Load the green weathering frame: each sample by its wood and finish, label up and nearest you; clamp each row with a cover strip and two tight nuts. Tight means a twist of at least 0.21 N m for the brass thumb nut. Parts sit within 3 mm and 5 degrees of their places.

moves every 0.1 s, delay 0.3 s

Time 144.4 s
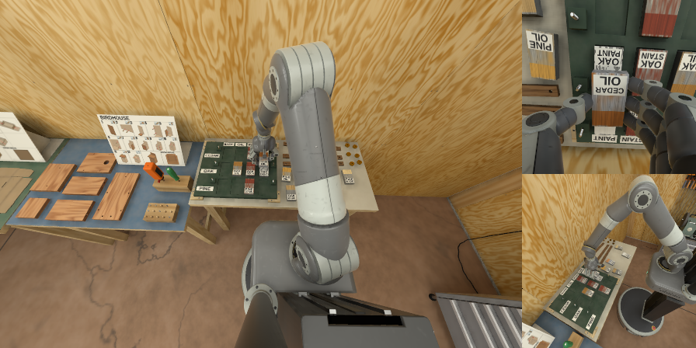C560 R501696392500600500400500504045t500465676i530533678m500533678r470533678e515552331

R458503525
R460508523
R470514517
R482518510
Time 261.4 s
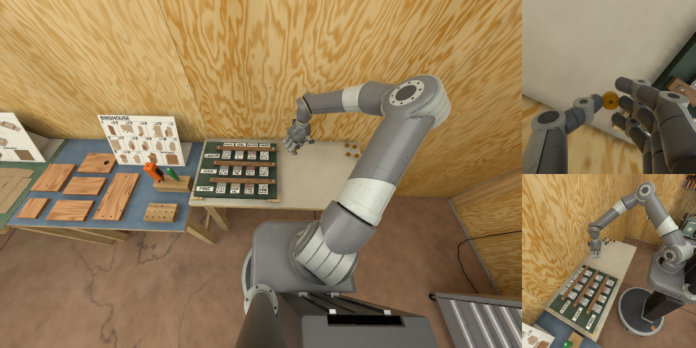C560 R541693405500600500414500449021t500479675i530516676m500524678r470515676e583568335

R446499506500484501500
R446500506501484500500e471512518
R445500506501484500500
R445500507500484500500
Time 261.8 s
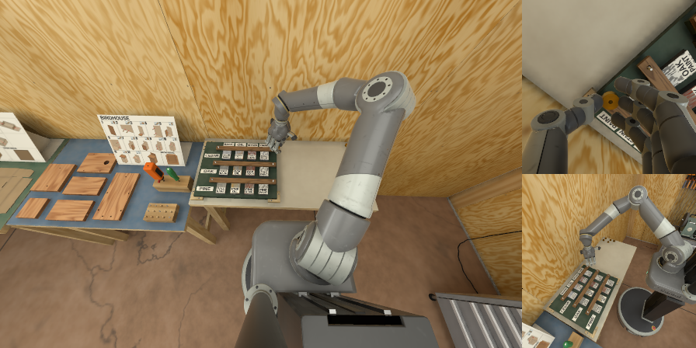C560 R517693408500600500430499429021t500479675i530516676m500524678r470515676e570572343

R446500507500484500500
R446500506501483501500
R446499506501483501500e464517511
R446499506500484500500e461519510
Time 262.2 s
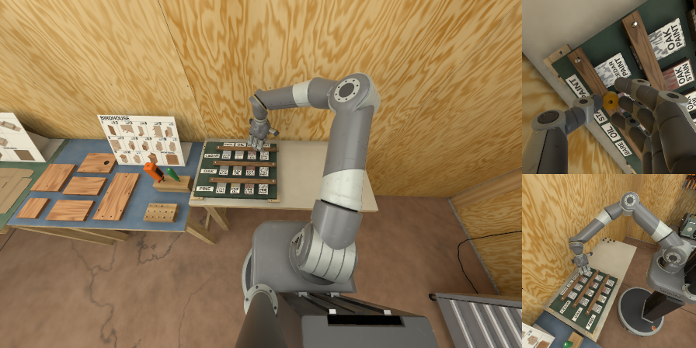C560 R496693411500600499447500415021t500479675i530516676m500524678r470515676e555578351

R445500507500484500500e457519508
R445500507501483500500e456519505
R446500506501483500500e455520501
R449501506501484501500e454522500
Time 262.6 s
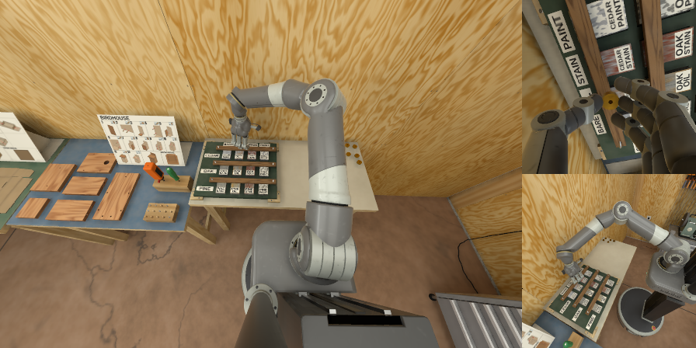C560 R468693414500600499473499404021t500479675i530516676m500524678r470515676e537586355

R452503505501484501500e456524498
R461506504501484500500
R472509503501484500500t500505498m500488496
R486510502501486501500
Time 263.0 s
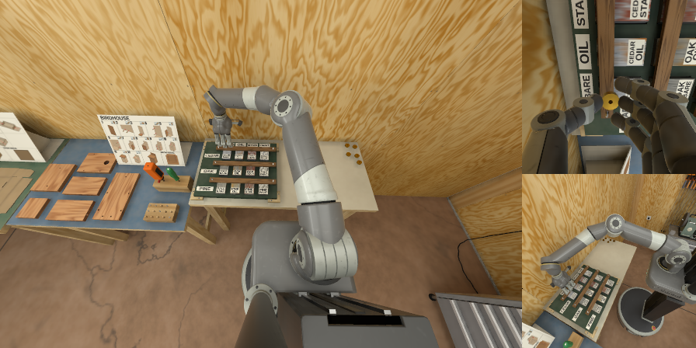C560 R446693417500600499499499400021t500479675i530516676m500524678r470515676e517596355

R496508502501489501500
R500504501
hold
hold
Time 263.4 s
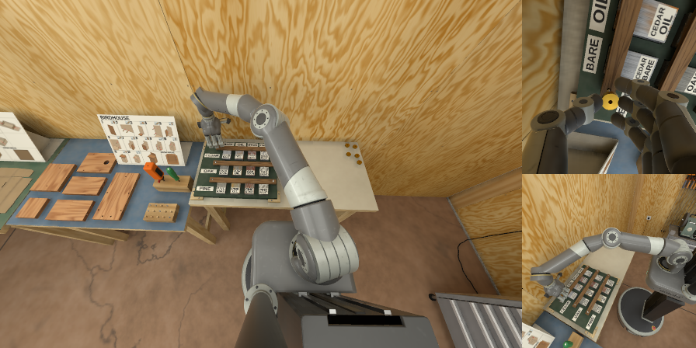C560 R438697418500600500520500402022t500478675i530516676m500523678r470515676e508603354

R501499500500500500500
hold
R500500500
hold
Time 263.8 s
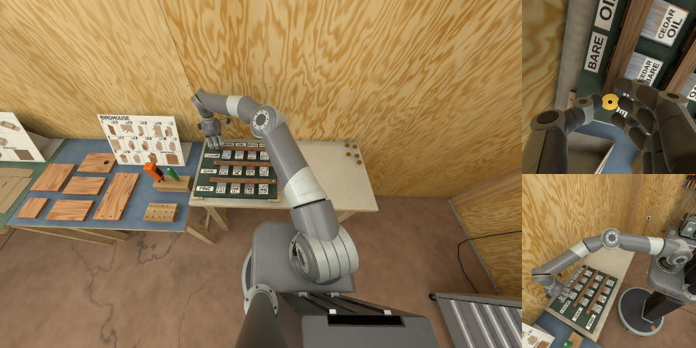C560 R438698419500600500521500402022t500478675i530516676m500523678r470515676e508603354

R500502499
R501504499
R501505500
R500505500
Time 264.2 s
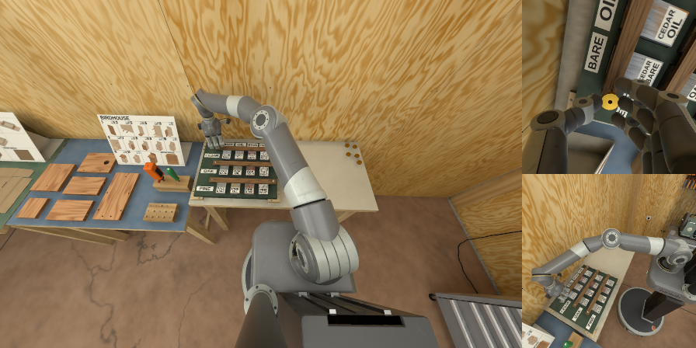C560 R438698418500600500521500402022t500478675i530516676m500523678r470515676e508603354

R500504500
R500504500
R500505500
R500505500
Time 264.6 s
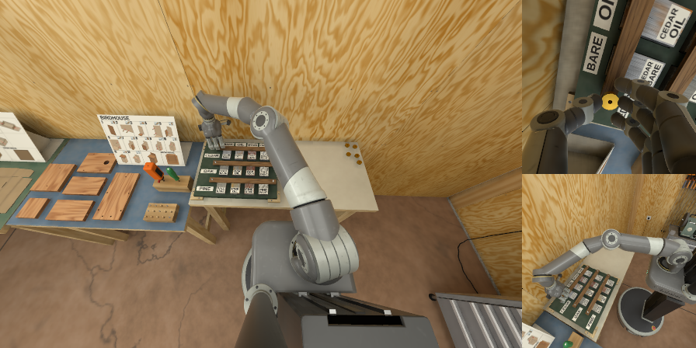C560 R438700418500600500521500402022t500478675i530516676m500523678r470515676e508604354

R500504500
R501503500
hold
hold
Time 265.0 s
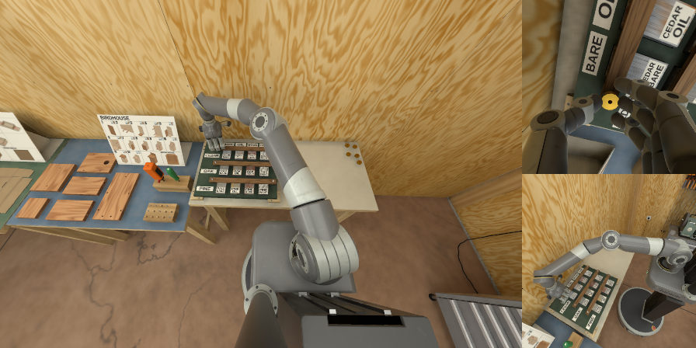C560 R438702418500600500521500402022t500478675i530516676m500523678r470515676e508605354

R500500500500513500500
R501500500500528500500
R501500499500539500500e493491497
R501501499500546500500e485484492
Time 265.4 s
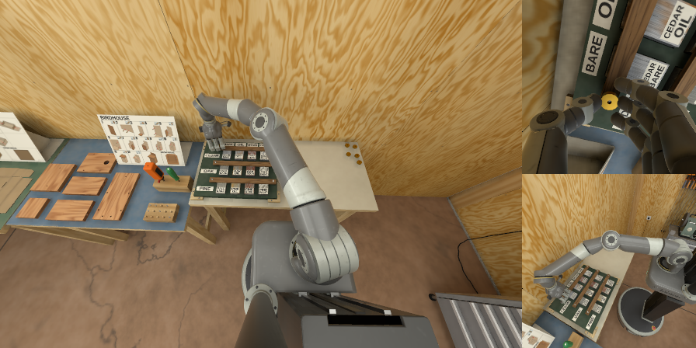C560 R438703418500600500513500401022t500477675i530516676m500522678r470515676e508605354

R501501499500549500500e479481488
R501500499500549500500e478484488
R501500499500549500500
R500500498500549500500
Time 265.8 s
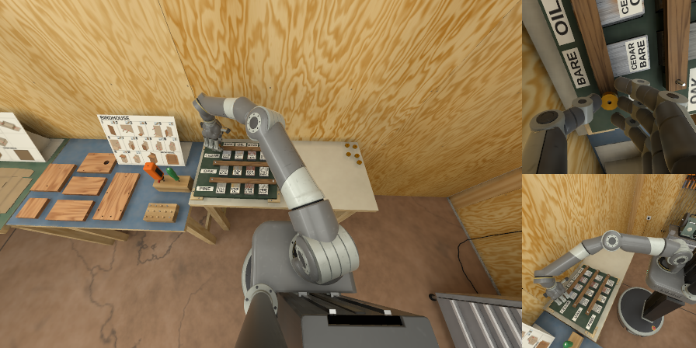C560 R438703419500600500442500419022t500477675i530516676m500522677r470515676e502599351

R500500498500549500500
R500500498500550500500
R500500498500550500500
R500500498499550500500
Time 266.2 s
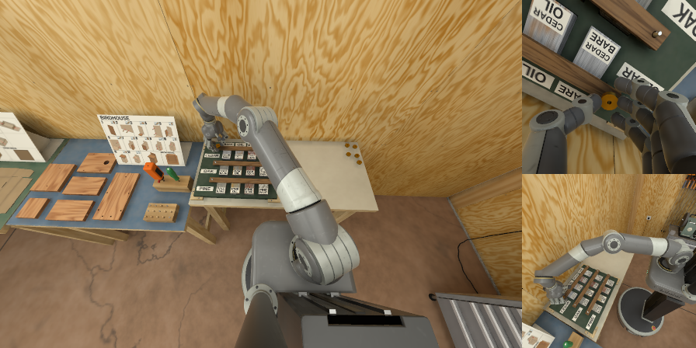C560 R438703418500600500404500471022t500477675i530516676m500522677r470515676e498596348

R499500498499551500500
R499500498500551500500
R499500498500551500500
R499500498500551500500
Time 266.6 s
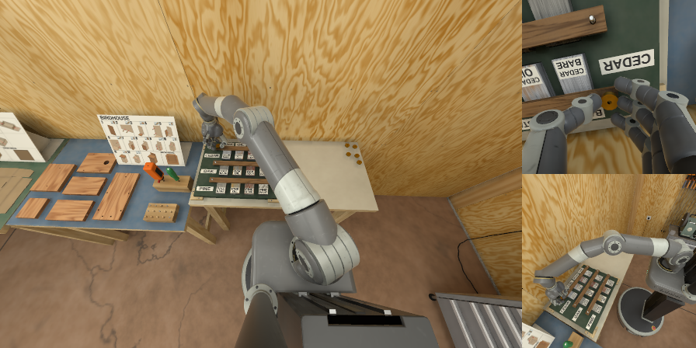C560 R438703418500600500412500547022t500477675i530516676m500522677r470515676e495596346

R498500499500551500500
R498500499500544500500
R499500499500534500500
R498500499500521500500
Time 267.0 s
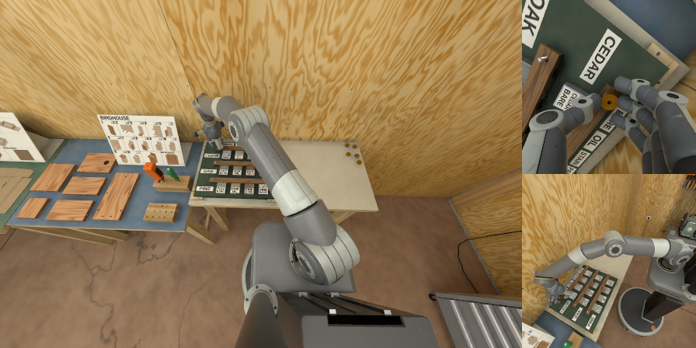C560 R438703418500600500471500596022t500477675i530516676m500522677r470515676e491595344

R498500499500508501500
hold
hold
Rt500507498m500491497
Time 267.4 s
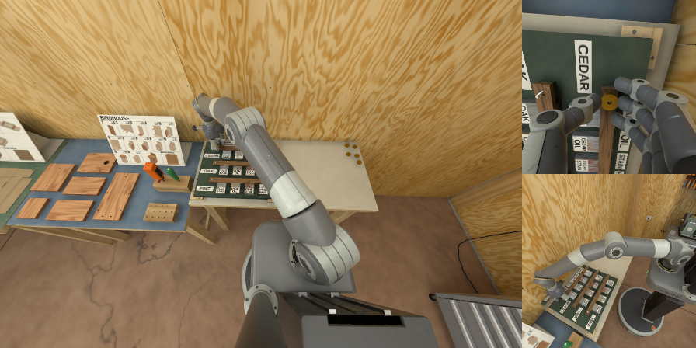C560 R438703418500600500505500600022t500477675i530516676m500522677r470515676e490595344

Rt500504499m500496499
Rt500499500m500500501
Rt500498500i500502500m500501500r500502500
Rt500497500i500503500m500502500r500503500
Rt500496500i500505500m500503499r500505500
Rt500495500i500508501m500505500r500509501
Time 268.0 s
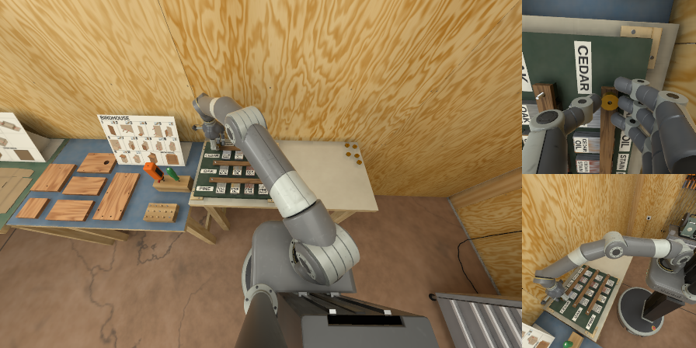C560 R438703418500600500505500600025t500476676i530517676m500524678r470515676e490594344

Ri500508501m500505500r500509501
Rt500497500i500507501m500502500r500508501
Rt500498500i500504501r500505501
Rm500499500
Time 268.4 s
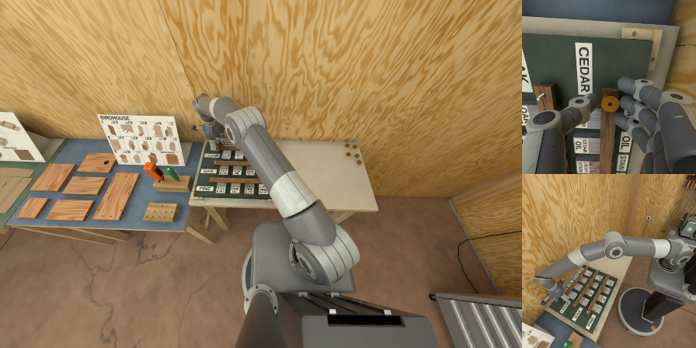C560 R438703418500600500504500600034t500471676i530525677m500529678r470524677e490595344

R495500504
R485501509i500501500
R479502511
R476502501
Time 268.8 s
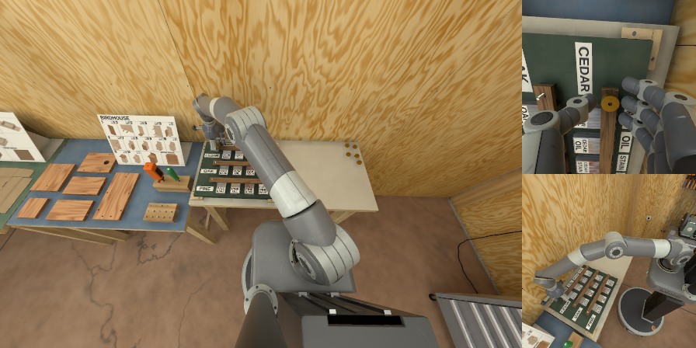C560 R437703419500600500504500600035t500470676i530527678m500528678r470527678e489596344

R477500488
R492499484
R510500485
R524499490
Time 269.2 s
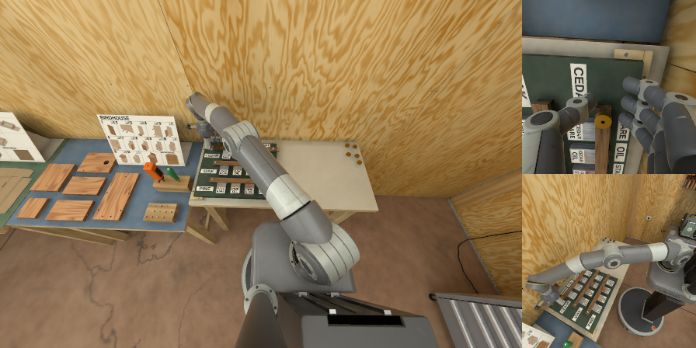C560 R426703418500600500504500600035t500470676i530528678m500528678r470527678e484608342

R533500493
R536500495r500492498
R537500497499501499500r500494499
R535501502m500490498r500498500
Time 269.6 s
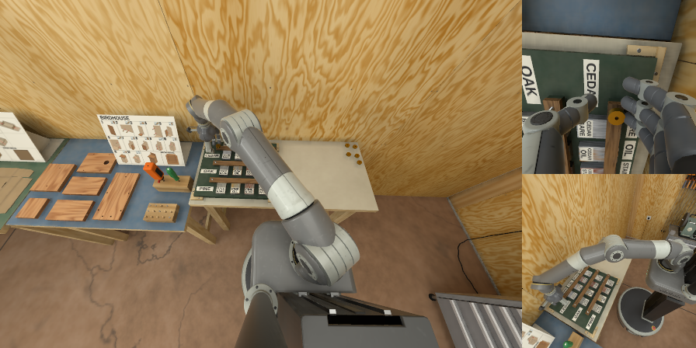C560 R434703414499600501504499600038t500470676i530528678m500532679r470532679e489592342

R529500509m500492498r500500501
R513501515i500492499m500498500r500501500
R490500519
R475501515i500499500
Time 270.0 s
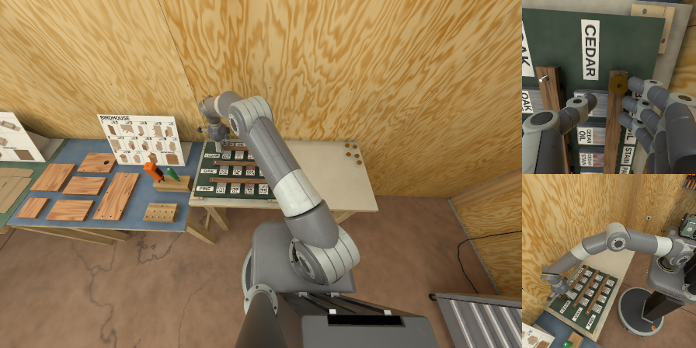C560 R448703416500600500504500600034t500470676i530531678m500528678r470527678e496586344

R470501508
R470499502
R466498501
R468500496t500506499
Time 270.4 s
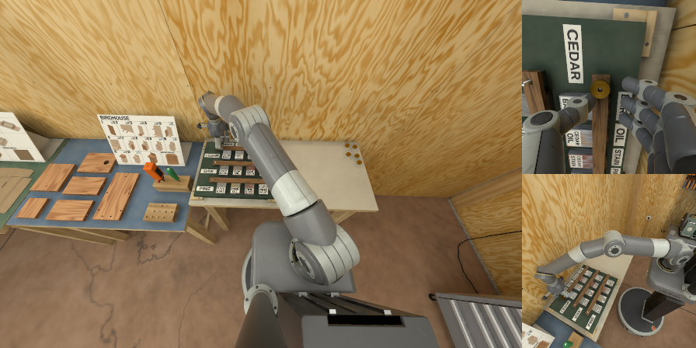C560 R441704422501600499505501600038t500466676i530527678m500528678r470528678e491599345

R473502487
R488499484
R507499484
R522499489
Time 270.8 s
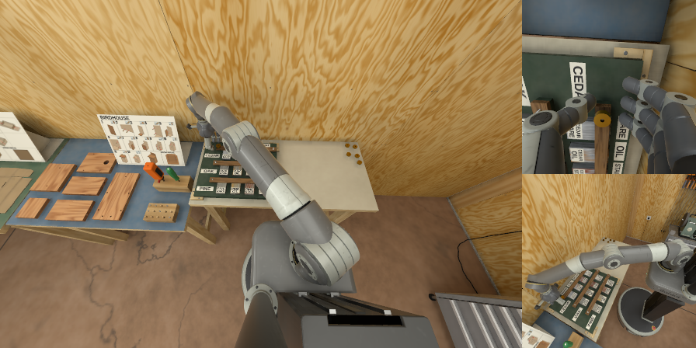C560 R428703419500600499505501600035t500469676i530528678m500528678r470528678e484609342

R532500493t500499500e520464504
R535500495t500499500r500492499
R536500497r500492499
R535501500m500491498r500498500
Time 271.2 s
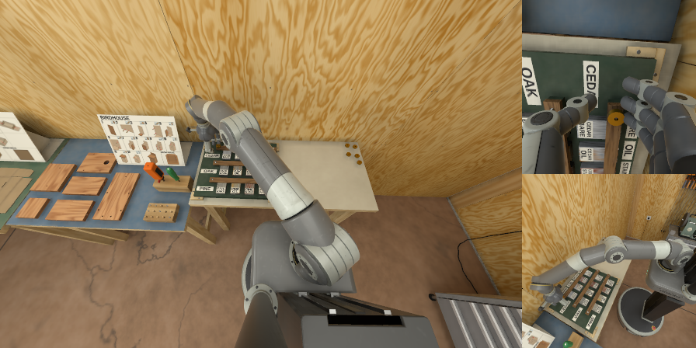C560 R434703414500600500504500600037t500470676i530528678m500530679r470533679e488593342

R529500507m500492498
R517501513t500501500i500493498m500498499
R494499519i500494499r500501500
R477500517i500498500
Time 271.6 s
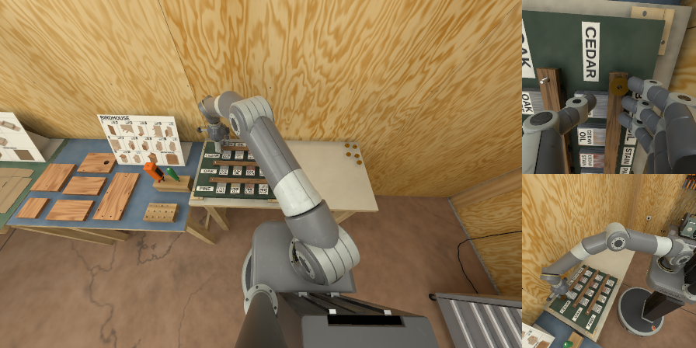C560 R448703415500600500504500600035t500469676i530532679m500528678r470527678e496586344

R470501509
R470500503i500501500m500501501
R467499501
R467500498t500506499
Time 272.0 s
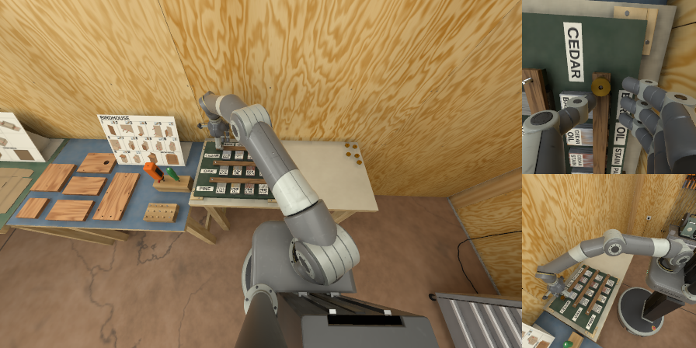C560 R440703422500600499504501600039t500465677i530527678m500527677r470528678e492598346

R471501489
R484499484t500502500
R504499484t500500499
R520500487t500499500
